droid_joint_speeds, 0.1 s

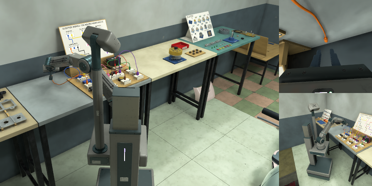R joints -59 43 -1 67 -49 39 -107, 551 591 919, 72 25 -65, -30 95 3, 26. Torso joints 345. Base. Camera -1247 -33 1808, 86 -2 -50, 0 -100 4

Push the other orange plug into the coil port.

[0.01, 0.12, 0.00, -0.14, -0.04, 0.00, -0.12, 0.76, 0.000, 0.000, 0.000, 0.00]
